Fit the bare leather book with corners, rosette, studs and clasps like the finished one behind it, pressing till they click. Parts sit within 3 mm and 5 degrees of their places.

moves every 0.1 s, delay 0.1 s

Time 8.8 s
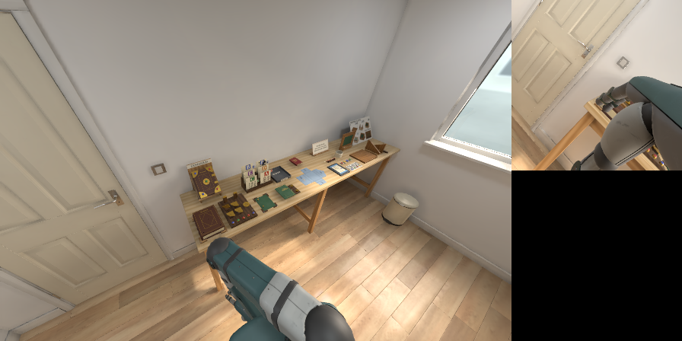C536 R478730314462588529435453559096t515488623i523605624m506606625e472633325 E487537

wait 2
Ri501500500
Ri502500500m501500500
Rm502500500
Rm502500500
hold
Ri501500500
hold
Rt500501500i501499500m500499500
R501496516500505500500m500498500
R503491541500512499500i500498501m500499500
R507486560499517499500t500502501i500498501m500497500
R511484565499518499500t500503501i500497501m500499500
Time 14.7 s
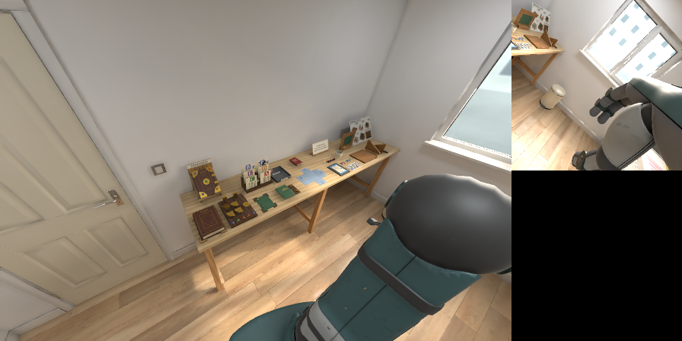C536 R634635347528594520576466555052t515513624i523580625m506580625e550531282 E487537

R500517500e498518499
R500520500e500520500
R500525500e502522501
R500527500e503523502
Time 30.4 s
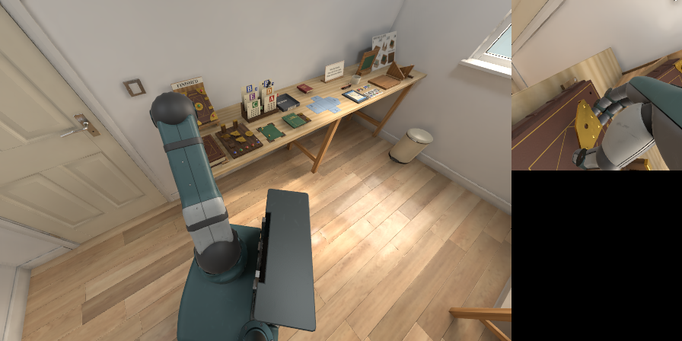C551 R418663431523596515433504574046t515516624i524577625m506577625e454553342 E418552

hold
hold
hold
hold
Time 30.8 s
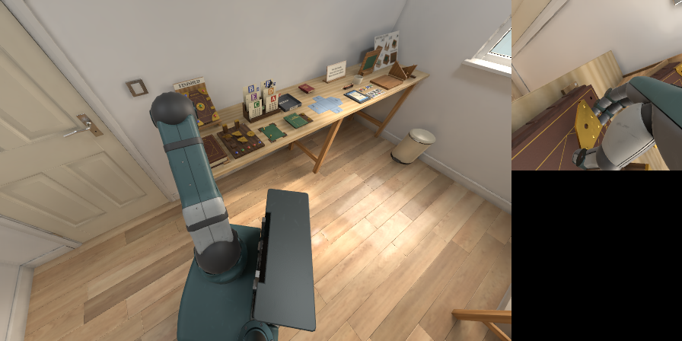C551 R417663431522596515433504574046t515516624i524577625m506577625e453553342 E418552

hold
R502492498494510505500
R503486496487521510500
R504487495483529513500
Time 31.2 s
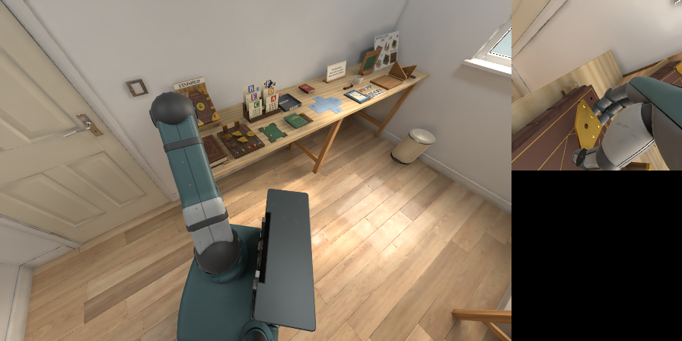C551 R417662431521597511436505577046t515516624i524577625m506577625e453553341 E418552

R505495494481532512500
R505500494481534512500
R505501494482535510500
R506500493483536509500
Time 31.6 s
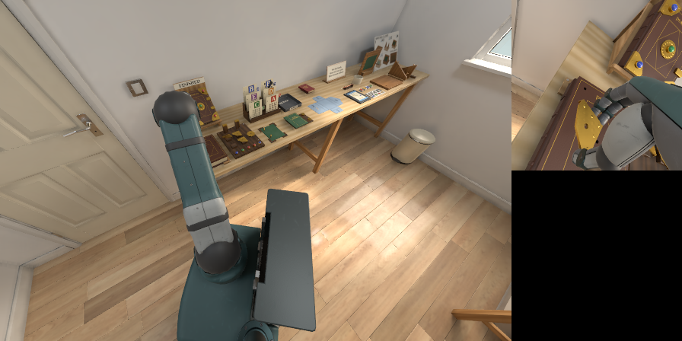C551 R418659427501598481473519594046t515516624i524577625m506577625e455553342 E418552

R506500492483537508500
R506501492484537506500
R505502491484537504500
R505501491484538503500
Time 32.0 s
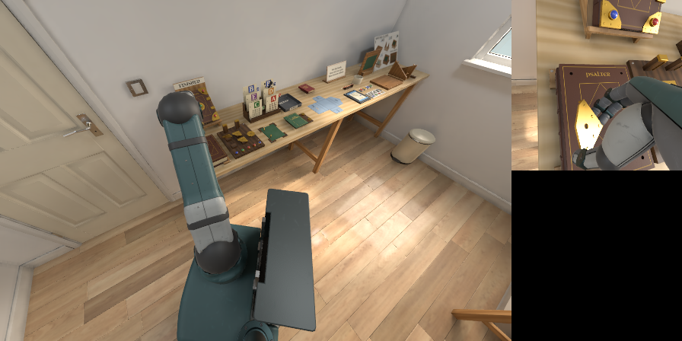C551 R420659424478591465513538591046t515516624i524577625m506577625e456554344 E418552

R505500490485539501500
R505500490486539499500
R505501489486538498500
R504500488487538496500
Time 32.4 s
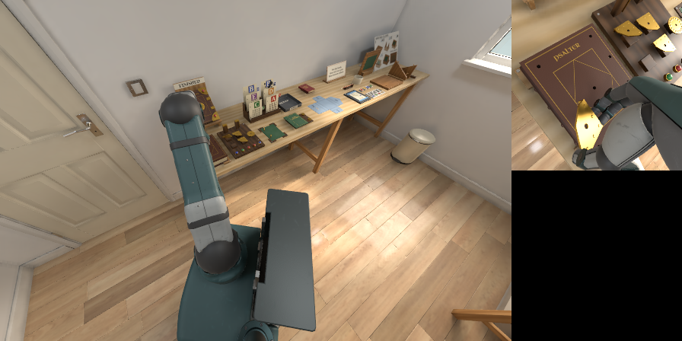C551 R421659419453581465559558556046t515516624i524577625m506577625e456556345 E418552

R503500488487538494500
R502500488487538492500
R502499488488538489500
R502499488489538487500
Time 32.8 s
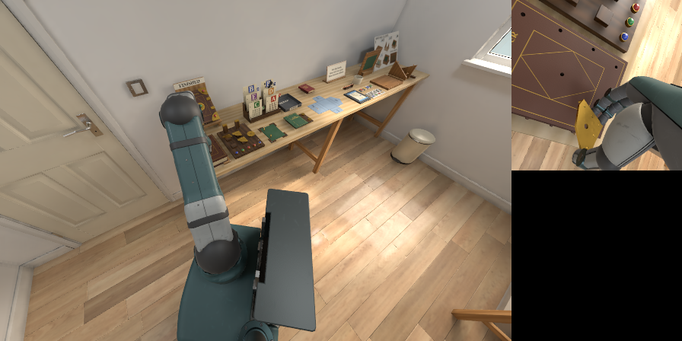C551 R422659415444580480581558506046t515516624i524577625m506577625e454558346 E418552

R501499488490537485500
R500499488490536483500
R500499488491535481500
R500502489493534479500t502512498i499494499m500496499
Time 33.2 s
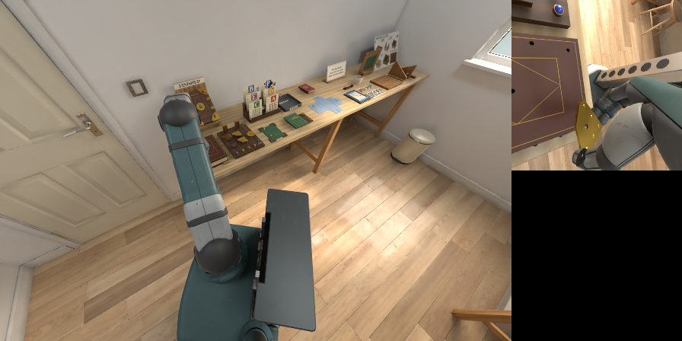C551 R423659411453588493582541460046t515516624i524577625m506577625e451562348 E418552

R500506490494531479500
R500516493496520485500
R500524497498509493500
R501518499
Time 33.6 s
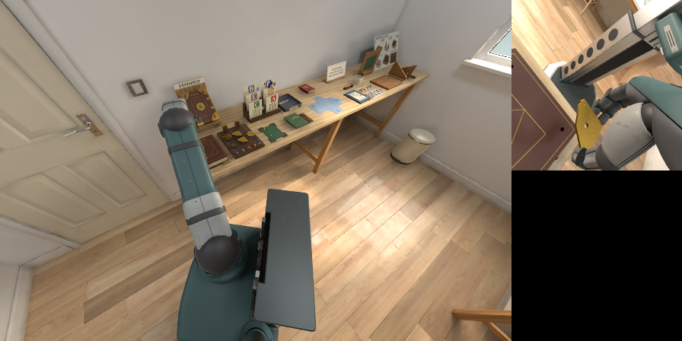C551 R424662407480598501561513422046t516516624i524578625m506577625e447570352 E418552

R501507500
R500500500t500511499
hold
R499500500
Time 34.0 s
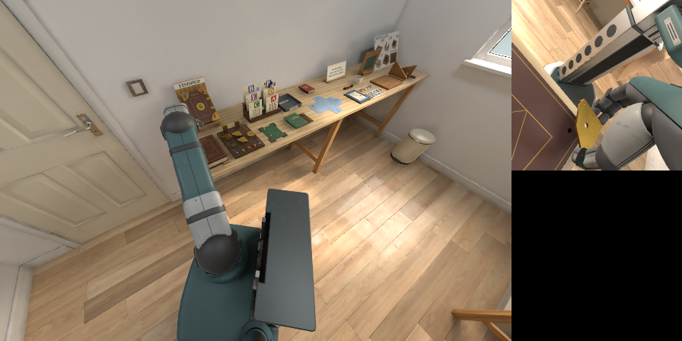C551 R424667407481598501559512420046t516516624i524578625m506577625e446573353 E418552

R499504501500499501500
R498508502499498501500
R498510502499498501500
R499509501
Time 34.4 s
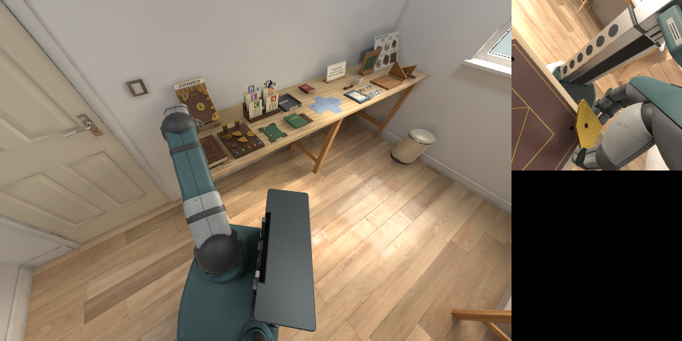C551 R424668407480598500560512421046t516516624i524578625m506577625e446574354 E418552

R500506500
R501504500
R501502502
R501501503
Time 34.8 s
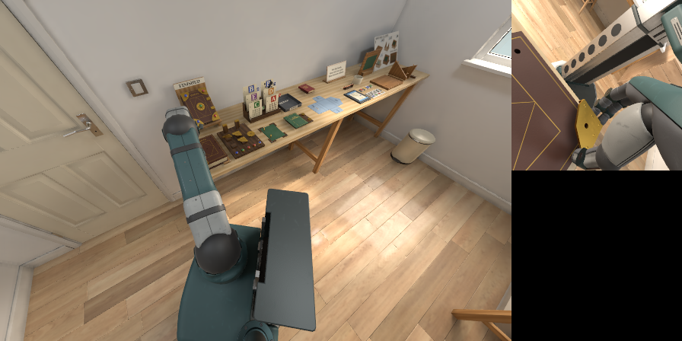C551 R423671407480598499561512422046t516516624i524578625m506577625e445576355 E418552

hold
hold
hold
Rt500506500i499497500m500498500
R500498500t500499500i500499500m500499500
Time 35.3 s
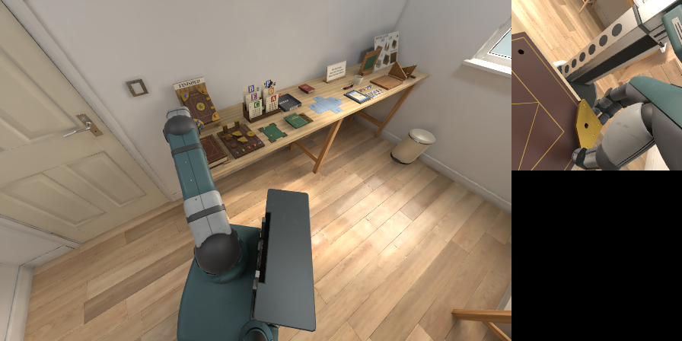C551 R424672408480598499561512422046t516516624i524578625m506577625e445577355 E418552

Rt500498500i500502500m500502500
Rt500496500i500504500m500504500
Rt500496500i500505500m500505500
Ri500503500m500504500
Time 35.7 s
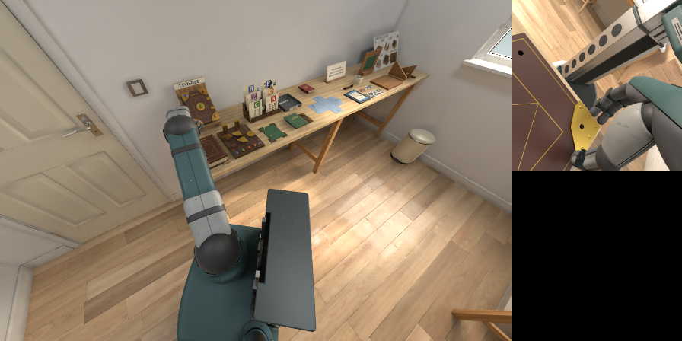C551 R424671408480598499561512422051t516514625i524580625m506579625e445577355 E418552

Rm500503500
R501497500t499499500
R505482502500502500500
R512468504500503500500
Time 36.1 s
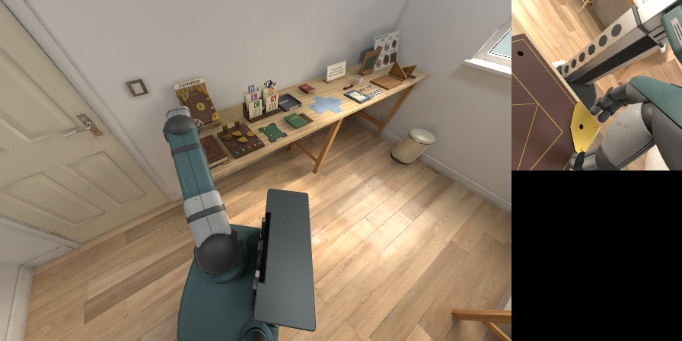C551 R424670408480598499561512422058t516510625i524583625m506583625e446576355 E418552

R527473508500506500500
R541488512500509500500
R549499516500511500500
R549500516500511500500
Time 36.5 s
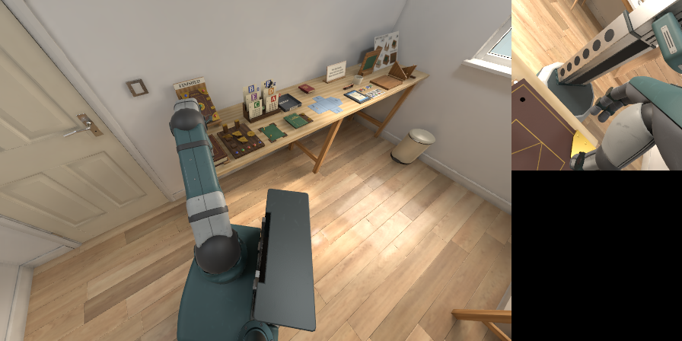C551 R437662412480598502553512416058t515510625i524583625m506583625e452571355 E418552

R547500514500511500500
R547500514500511500500
R547500515500511500500
R547500516500511500500
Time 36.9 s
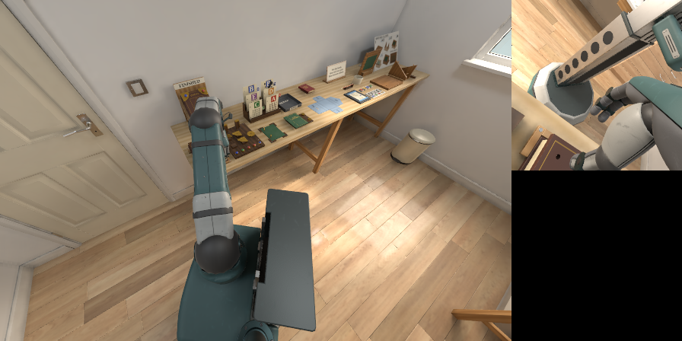C551 R457662419480598505539512409058t515510625i524583625m506583625e464573359 E418552

R547500515500510500500
R547500515500510500500
R546500515500510500500
R543500515501509500500
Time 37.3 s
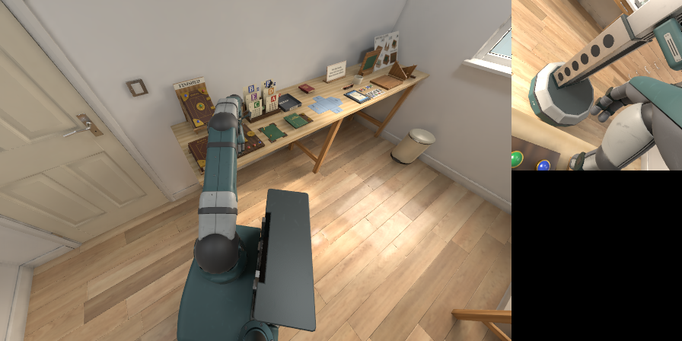C551 R475661425481598507527512404058t515510625i524583625m506583625e475579362 E418552

R527500509501506500500
R510500503
hold
hold
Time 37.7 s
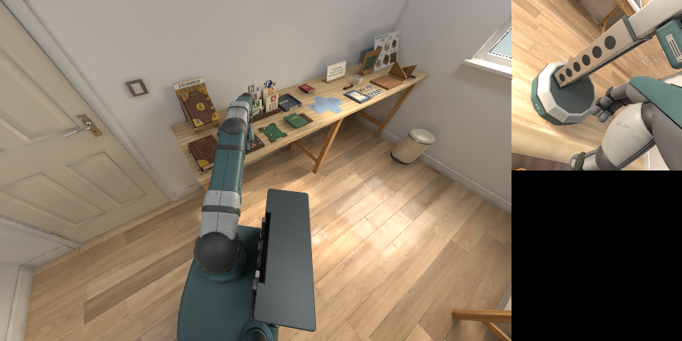C551 R488662429482598509518512402058t515510625i524583625m506583625e482586364 E418552

hold
hold
R497500481
R496500461
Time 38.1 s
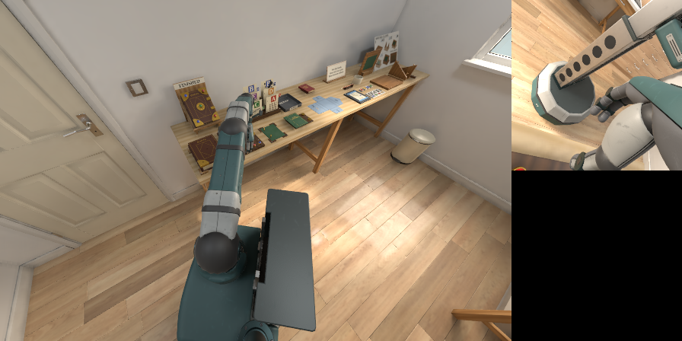C551 R487662428482598509518513403058t515510625i524583625m506583625e482586364 E418552

R495498447500500500500
R496498446
R497499463
R498500484
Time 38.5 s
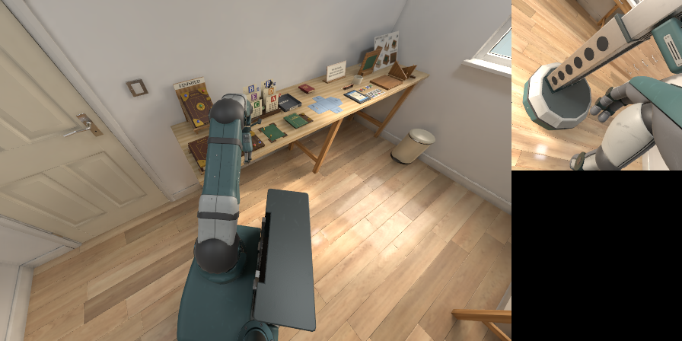C551 R486661408482598510518513403058t515510625i524583625m506583625e481564354 E418552

R499500497
hold
hold
B507500504
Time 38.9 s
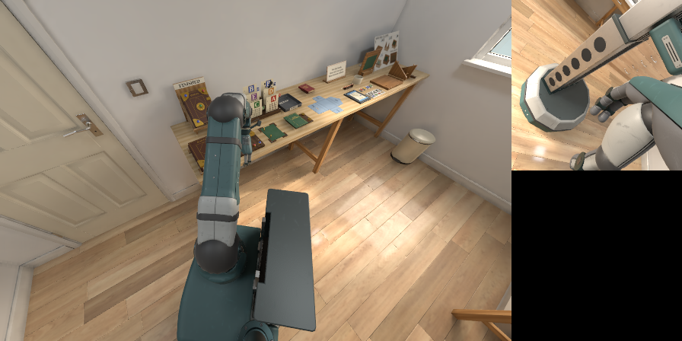C551 R485661406482598509519513403058t515510625i524583625m506583625e481561352 E418552

B520500510
B531500515
B530500515
B518500510
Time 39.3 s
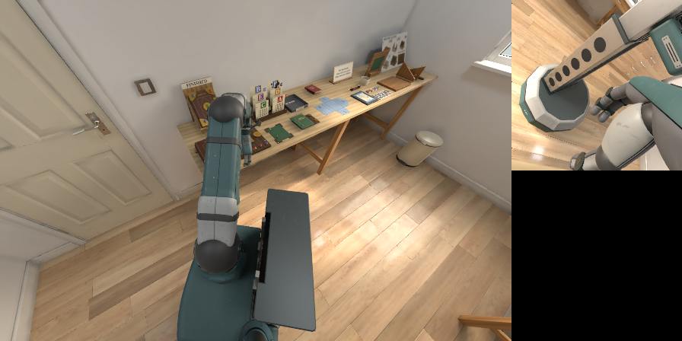C551 R486661406482598509519512403058t515510625i524583625m506583625e484561352 E418552

B509500502
B510500495
B519500489
B529500485
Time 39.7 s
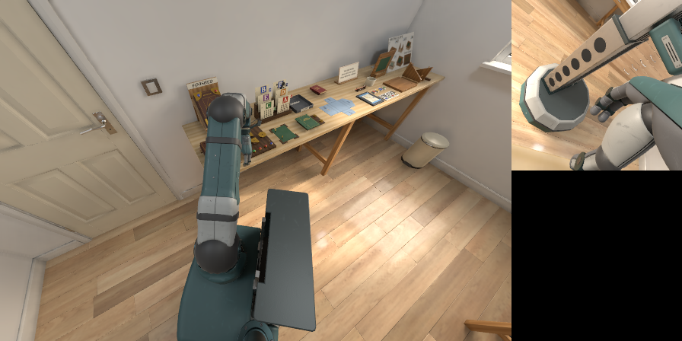C551 R485661407482598509519513403058t515510625i524583625m506583625e480561352 E418552

B538499482
B546499478
R500500500 B554499476
B560499474
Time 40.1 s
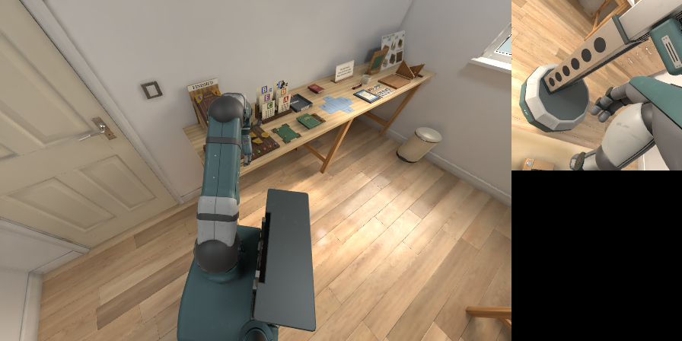C551 R485661407482598509518513403058t515510625i524583625m506583625e480561352 E418552

B565498470
B568498467
B571498467
B573498468
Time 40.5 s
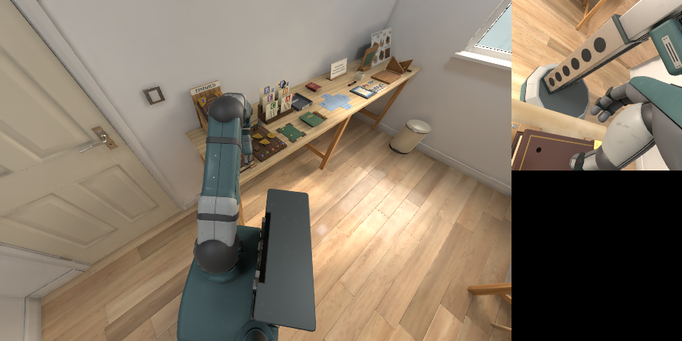C551 R486661407482598509518513403058t515510625i524583625m506583625e484561352 E418552

B574498466
B573498466
B570498467
B567498469
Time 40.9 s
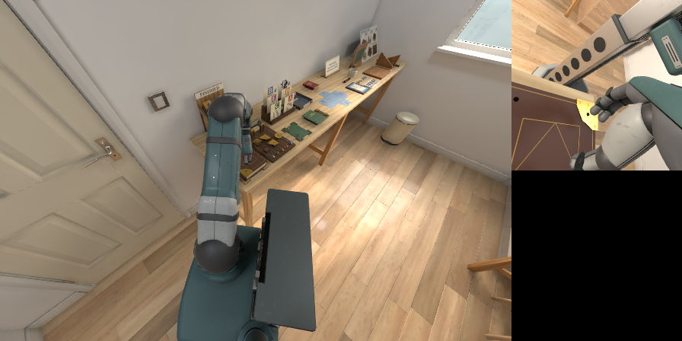C551 R486661407482598509518513403058t515510625i524583625m506583625e484561352 E418552

B562498472
B556498475
B550499478
B542499482
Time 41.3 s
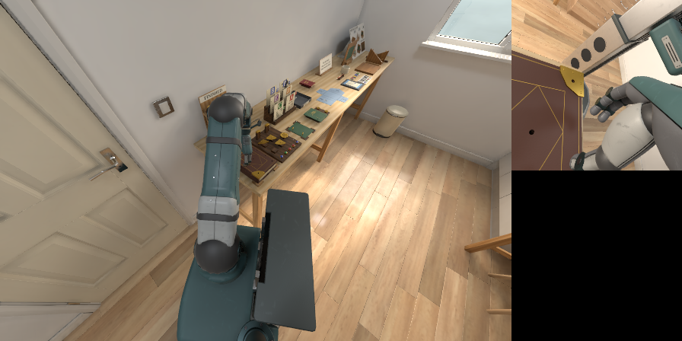C551 R486661406482598509518512403058t515510625i524583625m506583625e483561352 E418552

R500500500 B534499485
B525499488
B516500494
hold
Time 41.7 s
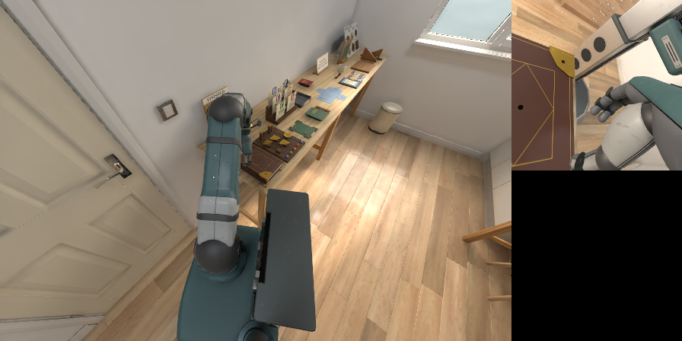C551 R486661407482598509518512403058t515510625i524583625m506583625e481561352 E418552

hold
hold
hold
hold
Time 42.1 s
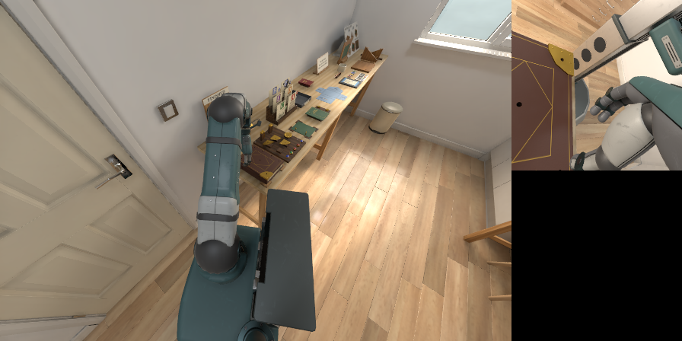C551 R485661407482598509518513403058t515510625i524583625m506583625e481561352 E418552

R515500512509489507500 B500500500
R531500524519478514500
R540499530523471514500
R539499530524468510500
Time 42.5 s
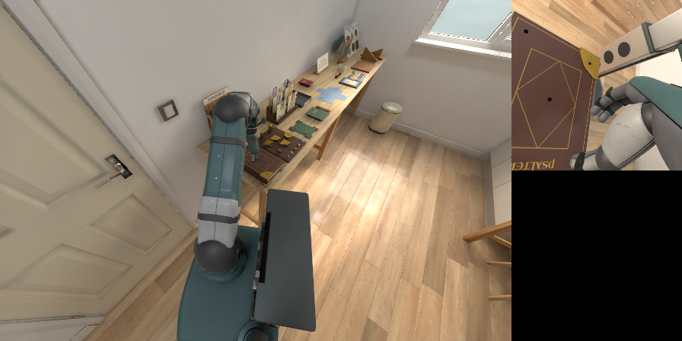C551 R493661413467592520534531411058t515510625i524583625m506583625e485559351 E418552

R537500531524467506500
R536500532523466503500i500501500
R536499532522465499500
R535499532521465495500
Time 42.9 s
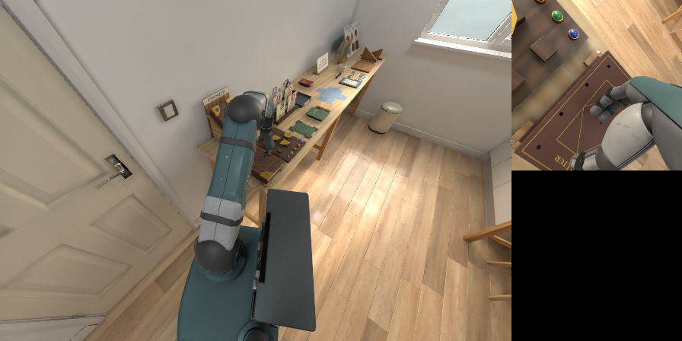C551 R507661426448581527565558450058t515510625i524583625m506583625e493558348 E418552

R534498531520465492500
R534498532519465489500t500499500m500501500
R533498531517465486500
R532498530515466484500
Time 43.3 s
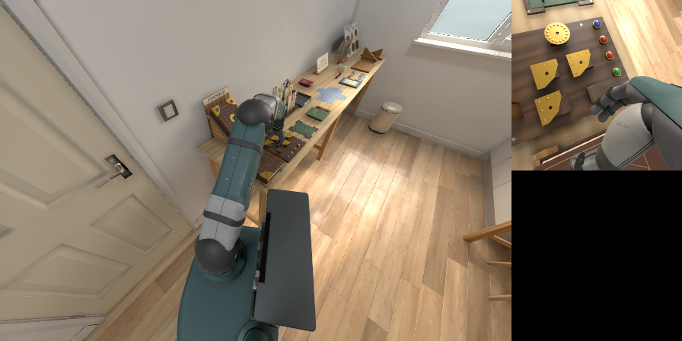C551 R521660439446581521583555504059t515510625i524584625m506584625e499561349 E418552

R532497530515467481500
R531498530514468479500
R529498530512468477500
R527501527510471476500
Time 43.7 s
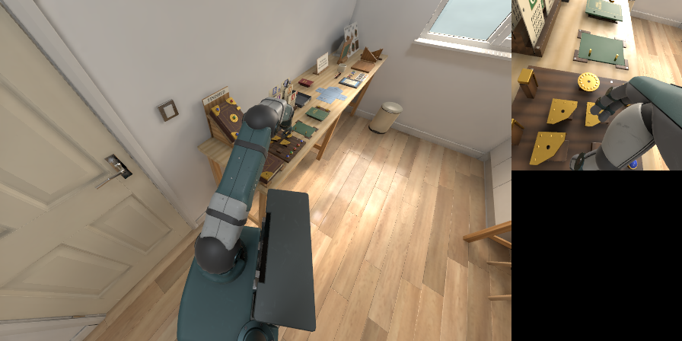C551 R533659450458589515583531547059t515509625i524584625m506584625e503566351 E418552

R520512520508480482500
R512524511505489489500
R505530505502495495500
R501528501501498498500
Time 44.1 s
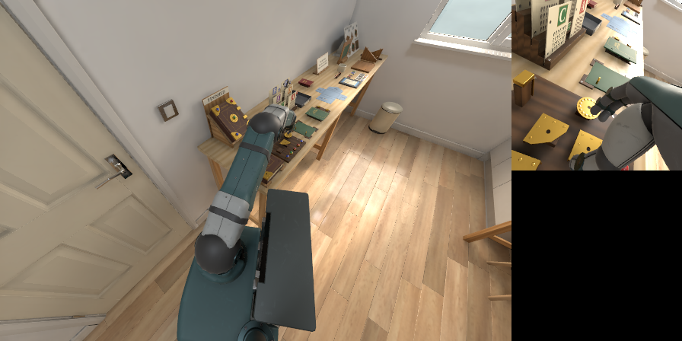C551 R542666458478596515569505573059t515509625i524584625m506584625e506574354 E418552

R500518500
hold
hold
hold
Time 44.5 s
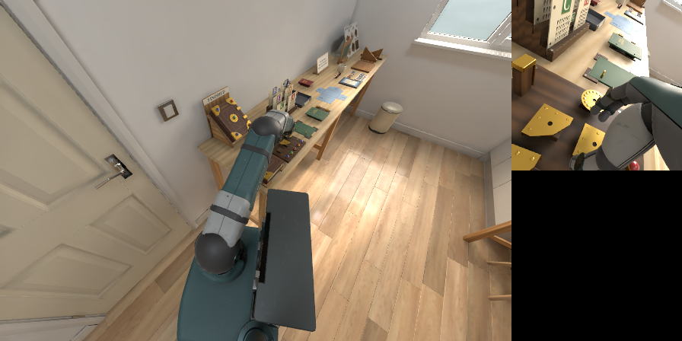C551 R542672458478596515568504573059t515509625i524584625m506584625e507578356 E418552

R500508499
R501516498
R501519498
R501515499
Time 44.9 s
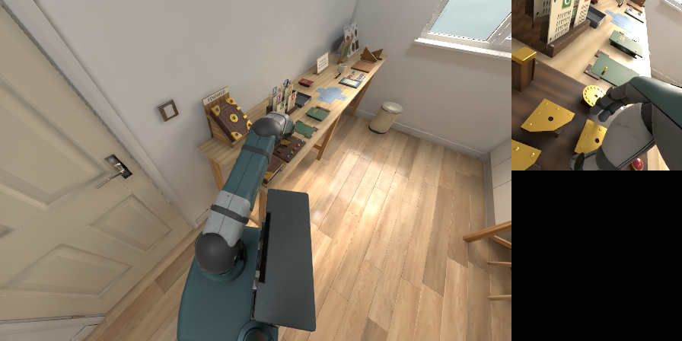C551 R543676458478596515568504573059t515509625i524584625m506584625e507580356 E418552

R500508500
hold
hold
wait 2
R501500499500501501500t500504500i500495500m500495500
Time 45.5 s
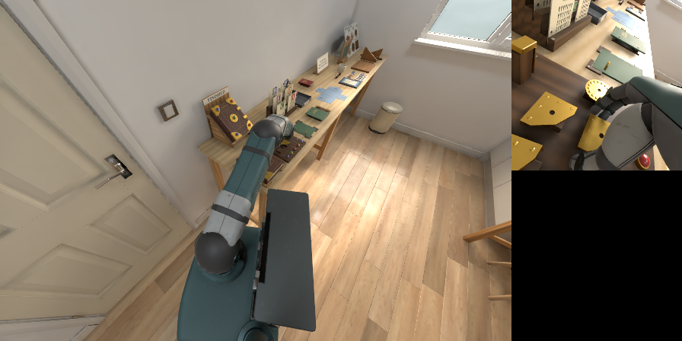C551 R543679458478596515568504573059t515509625i524584625m506584625e508582357 E418552

hold
R500500500500500500500t500505500i500495500m500495500
Rt500504500i500495500m500495500
Rt500504500i500496500m500495500
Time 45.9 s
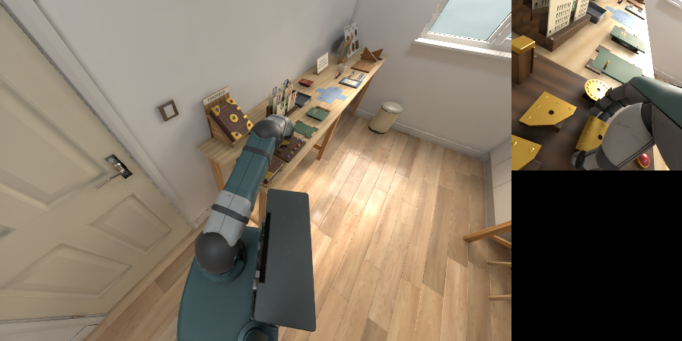C551 R543679458478596515569504573051t515513625i524579625m506579625e508582357 E418552

Rt500499500i500499500m500499500
Rt500504499i500499499m500499499
Rt500508499i500498500m500497499
R500499500t501511499i500496500m500496499
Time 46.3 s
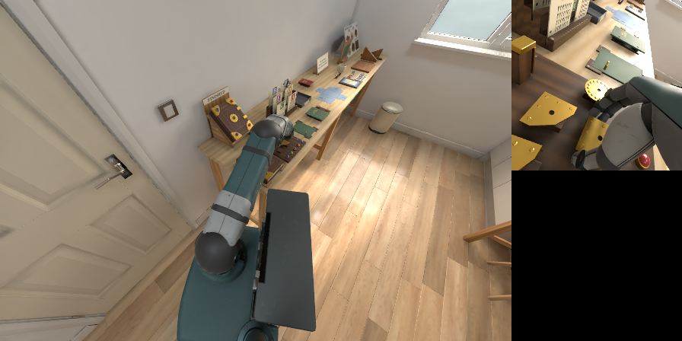C551 R543679458478596515569504573048t515514624i524577625m506578625e508582357 E418552

R500495500m500495499
R500488500t501510499i499493499m500493499
R502479498t500510499
R501472496
